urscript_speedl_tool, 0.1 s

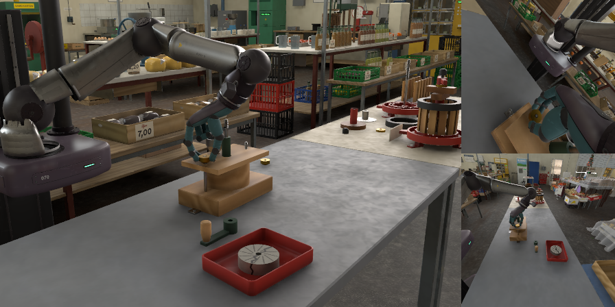R -66 316 1063, -1 100 0, -96 -1 27, 22, tips 16 26 124, 24 63 125, 5 63 125, -10 44 56, -22 42 51. Base. Camera 446, 0 28 96, 100 1 0

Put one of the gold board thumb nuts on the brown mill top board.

speedl(in_tool([-0.001, 0.005, -0.001, 0.01, -0.01, -1.52]), a=5)
rq_move(182)
set_thumb([0.001, -0.024, 0.001])
set_index([0.000, 0.023, 0.001])
set_middle([-0.001, 0.022, 0.000])
set_ring([0.000, 0.000, 0.000])
set_little([0.000, 0.000, 0.000])
set_base([0.000, 0.000, 0.00])
